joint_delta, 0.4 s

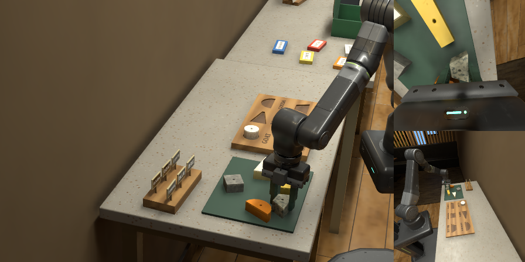R joints -46 48 77 0 55 -12, 492 350 31, 0 0 -100, -85 53 0, 40. Torso joints 449. Base. Camera 757 1748 991, -2 -88 -48, -100 1 3

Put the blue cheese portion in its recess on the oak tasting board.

R501465493500543499498
